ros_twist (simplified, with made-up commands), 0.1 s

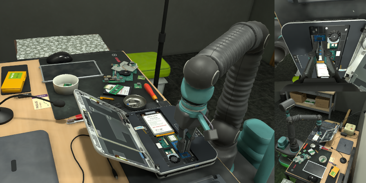R 417 197 45, 0 -2 -100, 100 -3 0, 4. Camera 805 661 575, -38 -76 -53, -91 40 8

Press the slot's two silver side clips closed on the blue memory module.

twist: {linear: {x: -0.002, y: 0.027, z: -0.016}, angular: {x: 0.00, y: 0.00, z: 0.00}}
gripper: {position: 0.007}
